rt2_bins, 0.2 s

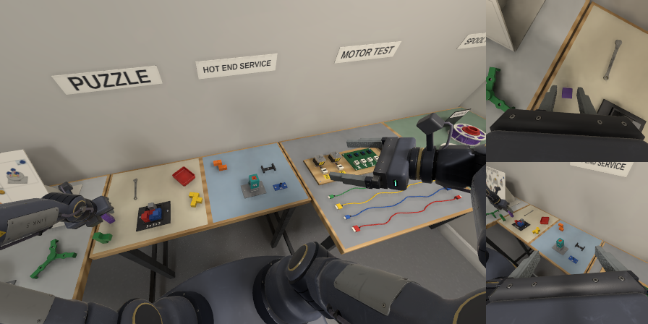R 258 -341 345, 71 47 -52, 61 -79 12, 110. L 448 396 58, 38 16 -91, 39 -92 0, 39. Base. Camera 46 -20 671, 63 -18 -76, -27 -96 0

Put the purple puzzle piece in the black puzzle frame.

0 128 128 128 128 128 128 0 128 128 128 128 128 128 234 128 128 128
